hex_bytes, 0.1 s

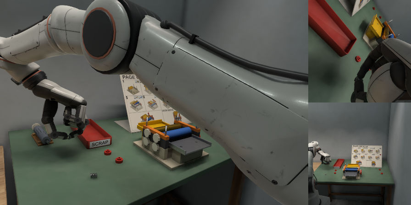R -250 262 576, 17 97 -20, 78 -1 62, 0, tips 24 52 154, 26 79 157, 9 64 89, -15 61 79, -31 60 72. Base. Camera 335, 2 20 98, 100 -8 0

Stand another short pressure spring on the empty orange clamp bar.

7C48437D37D977F74FFFF800800800800800800800800800800800800800800800800800800
